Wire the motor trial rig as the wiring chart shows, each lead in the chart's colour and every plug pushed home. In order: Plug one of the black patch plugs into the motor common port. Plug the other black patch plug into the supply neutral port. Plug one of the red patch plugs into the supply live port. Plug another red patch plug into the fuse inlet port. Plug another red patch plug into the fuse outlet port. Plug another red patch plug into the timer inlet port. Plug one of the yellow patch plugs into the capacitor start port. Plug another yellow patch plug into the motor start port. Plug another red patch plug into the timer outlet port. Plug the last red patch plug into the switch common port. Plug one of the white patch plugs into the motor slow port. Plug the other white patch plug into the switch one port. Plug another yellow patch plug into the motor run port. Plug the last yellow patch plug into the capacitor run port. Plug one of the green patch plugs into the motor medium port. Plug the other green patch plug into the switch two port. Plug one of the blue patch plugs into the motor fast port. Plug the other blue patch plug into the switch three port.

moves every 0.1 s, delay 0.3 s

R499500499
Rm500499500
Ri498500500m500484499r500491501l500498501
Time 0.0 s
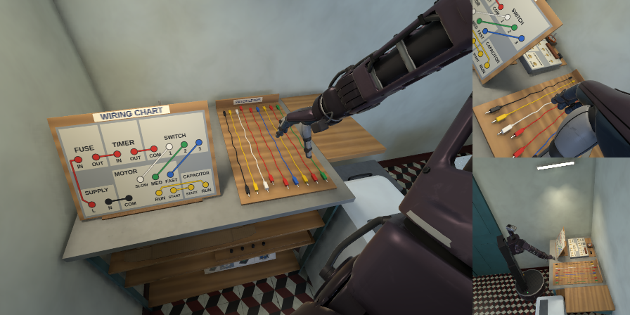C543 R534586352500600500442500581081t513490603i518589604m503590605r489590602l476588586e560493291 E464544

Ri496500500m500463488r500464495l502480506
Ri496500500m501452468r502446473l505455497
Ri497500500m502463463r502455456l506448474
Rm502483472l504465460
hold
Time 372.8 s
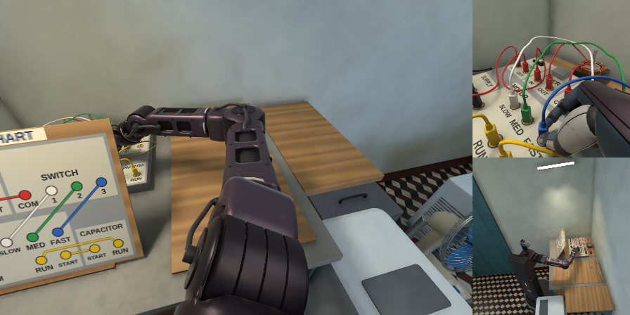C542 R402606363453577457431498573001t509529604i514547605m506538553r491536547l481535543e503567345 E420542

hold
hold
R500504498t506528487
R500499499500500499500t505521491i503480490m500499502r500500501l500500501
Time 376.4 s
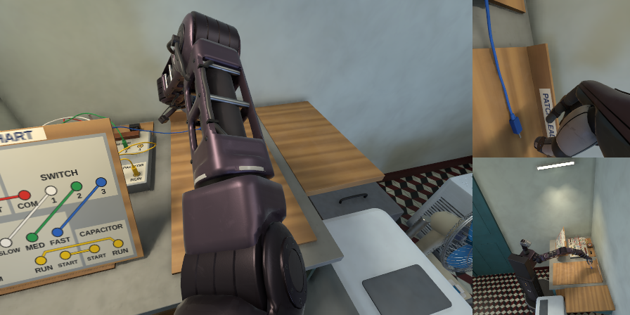C542 R466602418556578527456501590012t513522605i513556605m506537562r491534555l482533550e485529339 E420542

hold
hold
hold
R498507498500502500500
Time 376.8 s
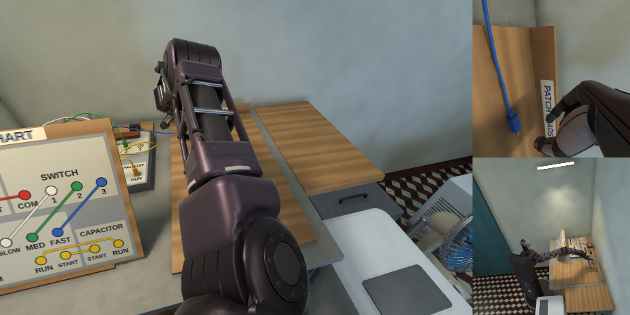C542 R467605420563573527461500592012t513522605i513556605m506537562r491534555l482533550e480534340 E420542

R496515497500505501500
R495521497500506502500
R496521497500505502500
R499517498
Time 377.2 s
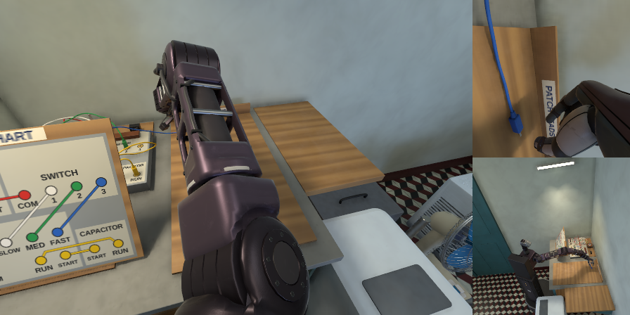C542 R466607420564573525464500593012t513522605i513556605m506537562r491534555l482533550e478536340 E420542

R501511499
R502505499
R501502499
hold
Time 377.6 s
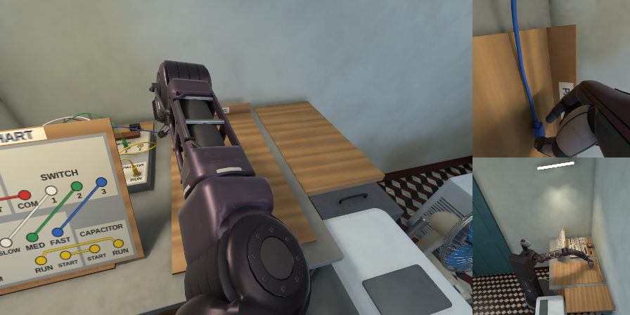C542 R465615419564574522468500595012t513522605i513556605m506537562r491534555l482533550e475543340 E420542

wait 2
Rt500505500i500495500
hold
Rt500505500i501495500
Rt500505500i501494500
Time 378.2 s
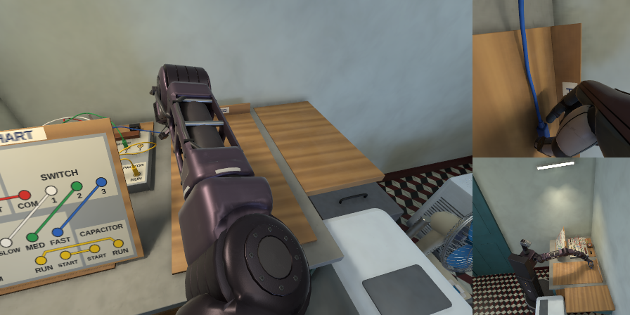C542 R466616419563574522468500595012t513522605i513556605m506537562r491534555l482533550e475543340 E420542

Rt500505500i501495500
Rt500505500i500494500
Rt501505498i501494498
Rt501511496i502489496m500500498r500500498l500500498
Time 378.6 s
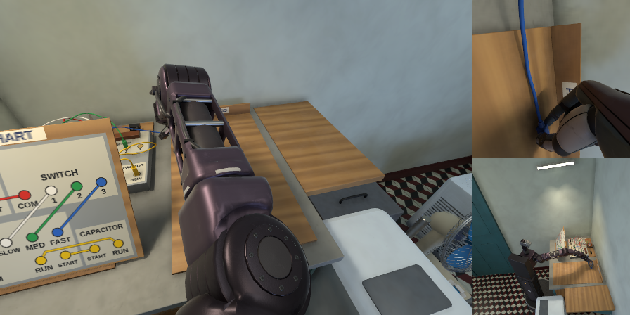C542 R466615419563574522468500595003t513528605i513550606m506537562r491534555l482533550e475543340 E420542

Rt502516494i503485493m500500497
Rr500500497
Rt501516494i502484494m500500497l501500498
Ri502485494m500500497r500500498
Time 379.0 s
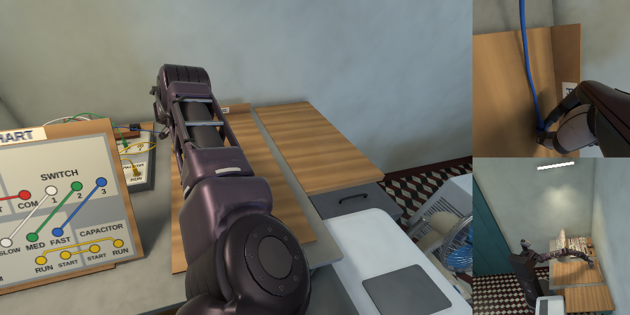C542 R466615419563574522468500595001t513529605i514549606m506537561r491534555l482533549e475543340 E420542

Rt502516494r500500498l501500498
hold
Ri503484494m500500498r500500498l500500498
hold
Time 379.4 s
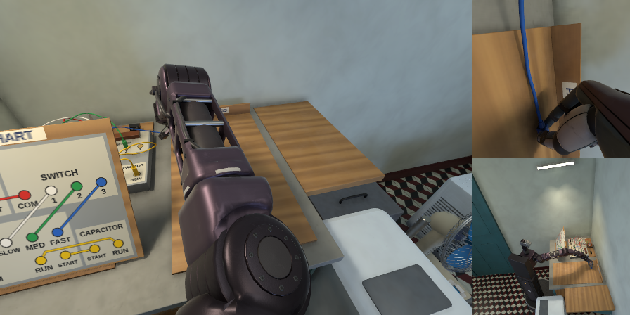C542 R466616419563574522468500595001t512530604i513549606m506537557r492533552l483533547e475543340 E420542

R501494498m500500498r500500498l500500498
R501487499499500501500m500500498r500501498
R500476499497500506500
R500468499495500512500
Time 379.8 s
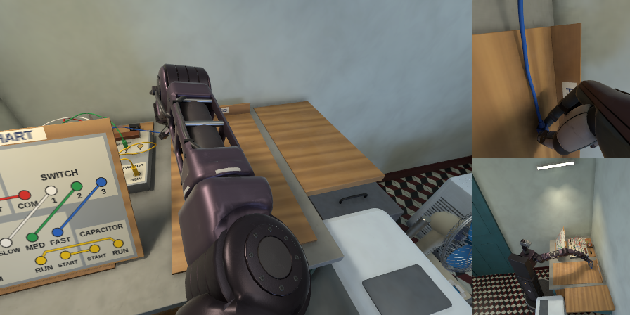C542 R466615419563574522468500595001t512530604i514549606m506537555r492533550l482533545e475543340 E420542

R501465499494500517500
R501467499493500518500
R501471499493500518500t503515495m500501499r500501499l500501499
R500473499493500518500
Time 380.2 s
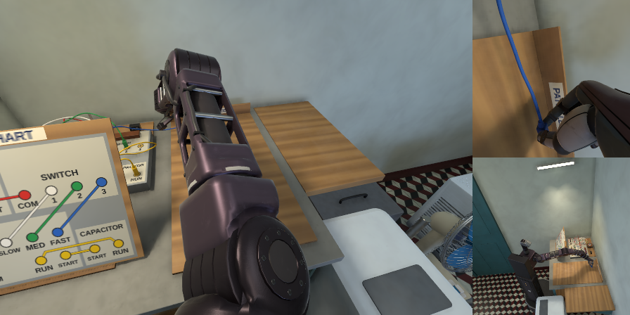C542 R465606419555582518468501595000t512530604i515549606m506537554r492534548l482533544e485534341 E420542

R500472499493499518500
R499472499493499518500
R498473498493500518500
R496472497493500518500
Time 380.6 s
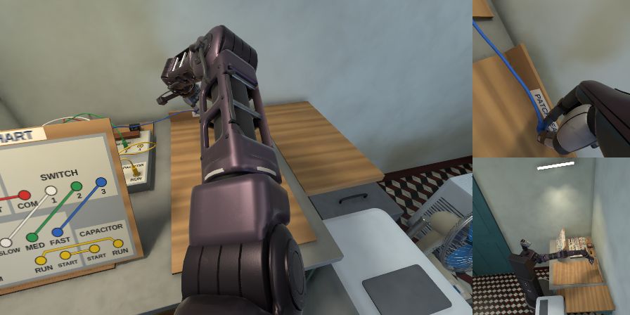C542 R464594419531595509467502594001t513530604i515549606m506538553r492535548l482534543e499530342 E420542

R493472495493500518500
R490470494493500518500
R487469492493500518500
R484469491493499519500
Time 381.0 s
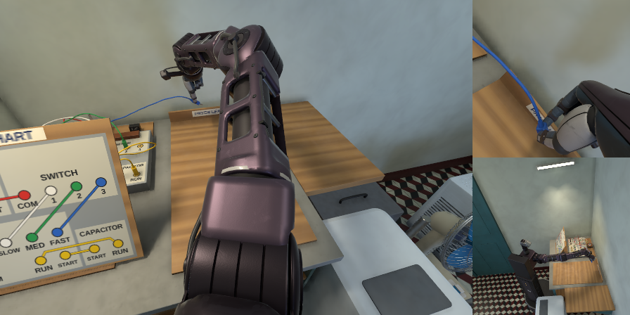C542 R462583419506600500466502594001t513530604i515549606m506538553r492535548l482534543e507531342 E420542

R483469490493499519500
R481469489493499518500
R479471488493500518500
R477474487493500518500
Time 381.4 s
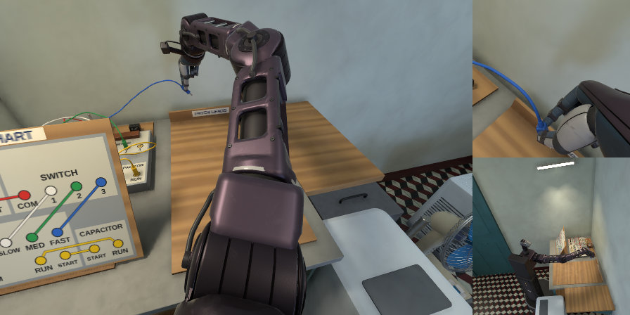C542 R455571416480597490464503593001t513530604i515549606m506538553r492535548l482534543e510532342 E420542

R474479486493499518500
R470483484493499519500
R466493480493500518500t504515494r500501499l500501500
R463503476493500517500
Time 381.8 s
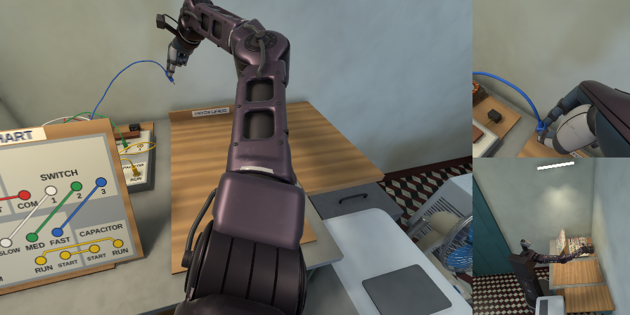C542 R446559411456588480463503593001t513530604i515549606m506538553r492535548l482534543e509533342 E420542

R467520474495500513500
R473534474497500508500
R480543476499499504500
R486547479499499502500
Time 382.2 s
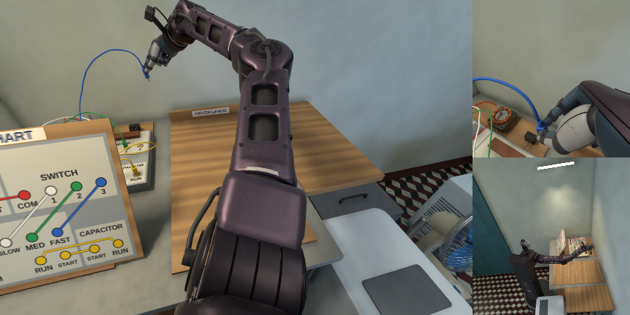C542 R431558403437573472462503593001t514530604i515549606m506538553r492536547l482535543e512538343 E420542

R491549483
R495550486
R499546490
R501540493
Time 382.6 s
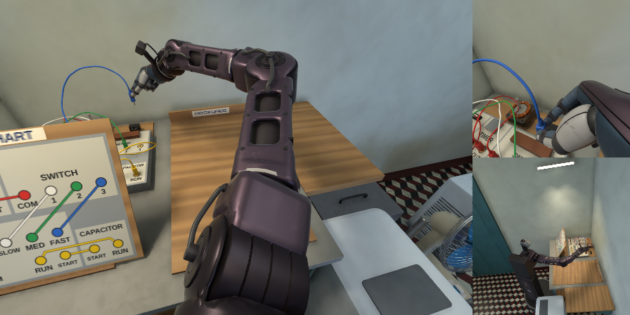C542 R424575394433568470461502592001t515530604i515549606m506538553r492536547l482535543e515541343 E420542

R502532495
R502526496t501515495i502483493
R501515498
hold
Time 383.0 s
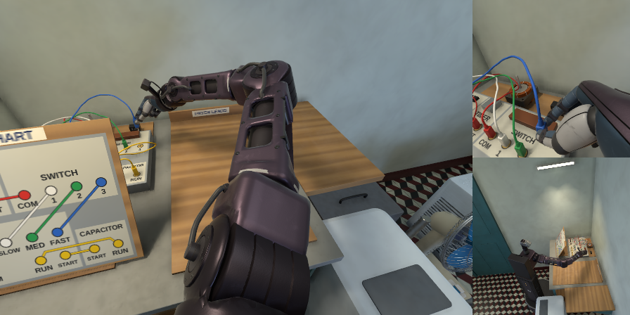C542 R423593391433568470461503592001t515530604i515549606m506538553r492536547l482535543e514546344 E420542

R500500499
Rt504515495i498483492
hold
Rt506515495i496483492
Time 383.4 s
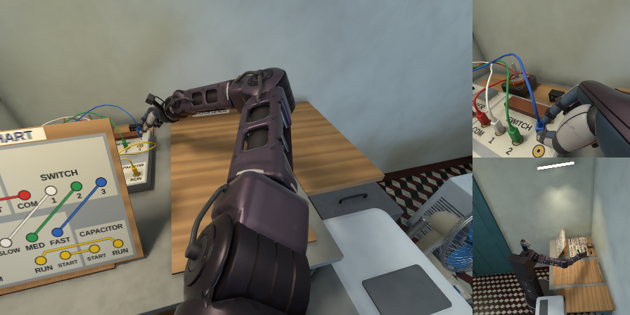C542 R424599390433568470461503592000t513530604i519548606m506538553r492536547l482535543e514548344 E420542

hold
Rt509514495i493484492
Ri499484493
Ri501486494
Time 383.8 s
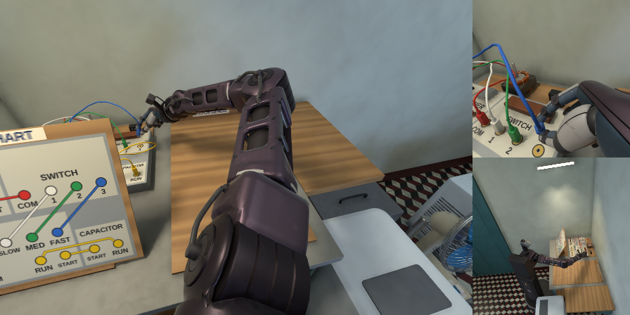C542 R424599390433568470461503592000t511531604i520547605m506538553r492536547l482535543e514547344 E420542

hold
Rt500517494
hold
Rt498516494i501485494
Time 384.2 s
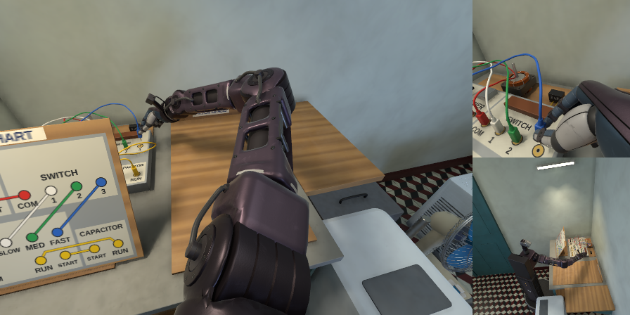C542 R424599390433568470461503592002t519529605i514547605m506538553r492536547l482535543e514547344 E420542

hold
hold
hold
Rt498515495
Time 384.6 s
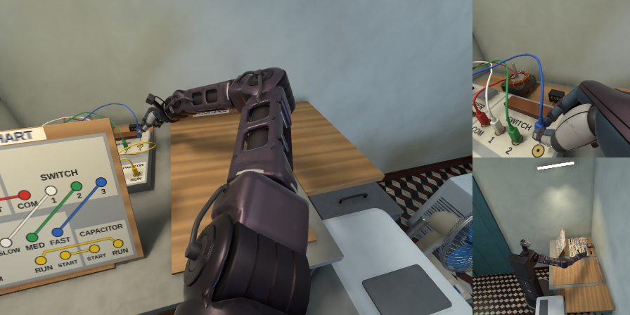C542 R424599390433568470461503592001t518529605i514548605m506538553r492536547l482535543e514547344 E420542

hold
R499500498502500500500
R497499497507499500500
R496499496511498500500t498515494
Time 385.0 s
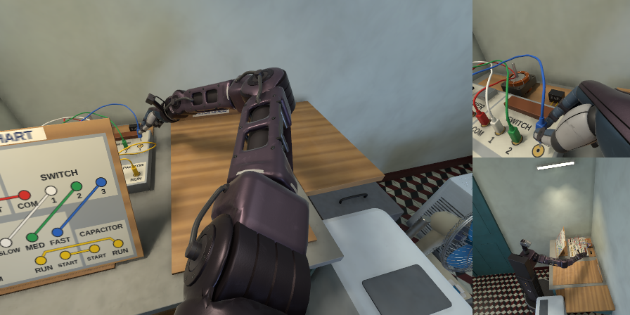C542 R424599390433568470461503592001t518530605i513548606m506538553r492536547l482535543e514547344 E420542

R495499494513497500500
R495499494514496500500
R495499494515496500500
R495499494513497500500
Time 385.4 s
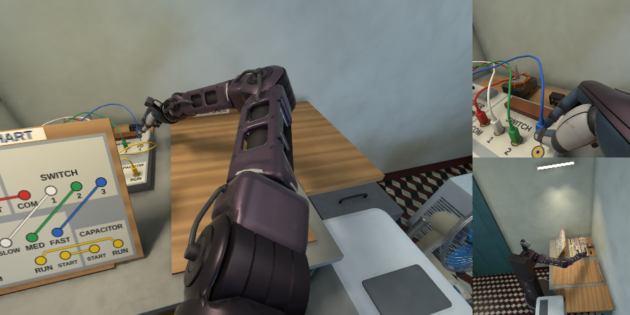C542 R423599390434571476460493591001t516529605i513548606m506538553r492536547l482535543e513545344 E420542

R496499495508498500500
hold
Rt499515495
hold
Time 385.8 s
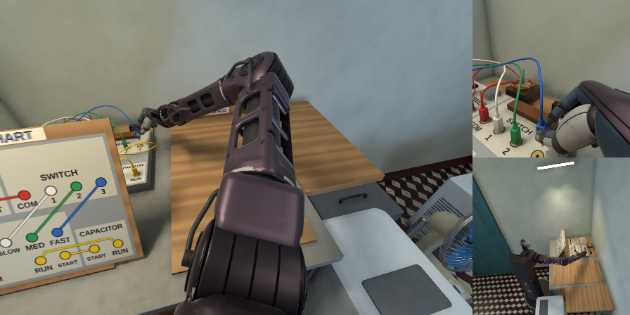C542 R422599388435575487455476586001t515529604i514549606m506538553r492536547l482535543e509539343 E420542

hold
hold
hold
R499500498
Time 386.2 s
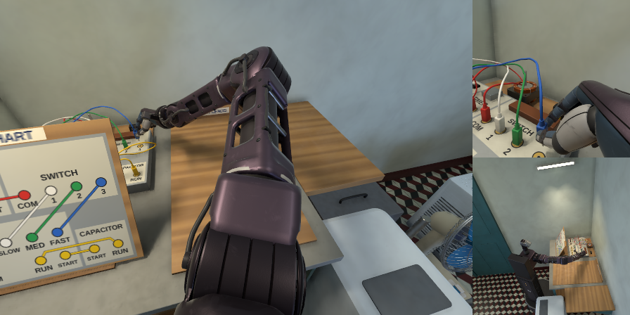C542 R421599388435575487455475586001t513529605i514549606m506538553r492536547l482535543e509539343 E420542

hold
hold
hold
R501499500496501499500
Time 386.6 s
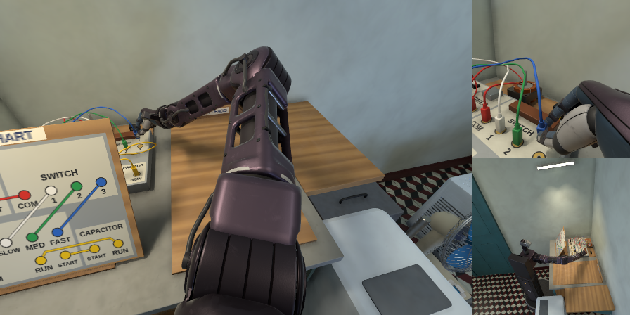C542 R421599388435575487455475586001t513529605i514549606m506538553r492536547l482535543e509539343 E420542

R502499501492503498500
R502499502490503498500
R502499501490503498500
R502499501490503498500
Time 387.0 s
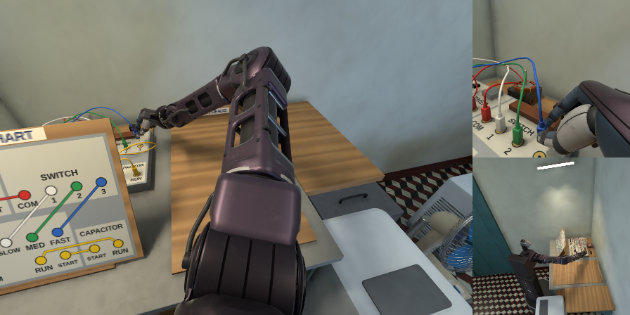C542 R422599388435575485456479587001t513529605i514549606m506538553r492536547l482535543e510540344 E420542

R503500501491504498500
R502500501491504498500
R502499502491503498500
R501499501494502499500
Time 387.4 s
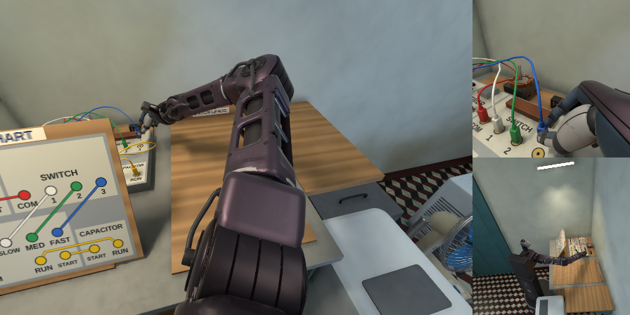C542 R423599389436574477459493591001t513529605i514549606m506538553r492536547l482535543e512542344 E420542

hold
hold
R499499498500500500500
hold
